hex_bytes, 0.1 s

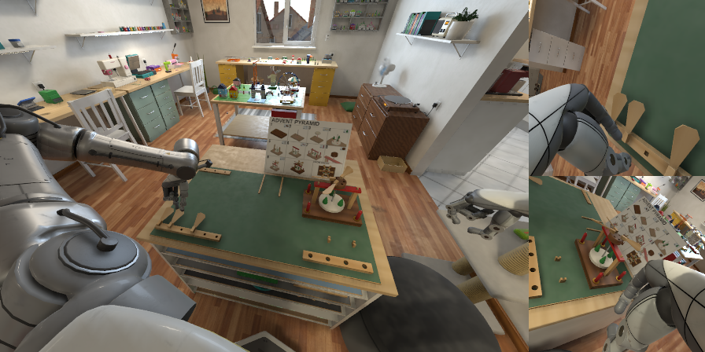R 523 407 261, 0 100 0, -51 0 86, 6, tips 17 35 123, 18 67 124, 7 47 80, -11 44 71. L -325 532 429, 2 85 -53, 82 -32 -49, 9, tips 16 -32 134, 16 -69 136, 6 -47 80, -11 -43 71. Base. Camera 648, 0 66 75, 100 0 0

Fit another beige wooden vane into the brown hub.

800800800800800800F108008008008008008008008008008008008007AE72885385884F6CFE90800800800800800800800800800800800800800800800
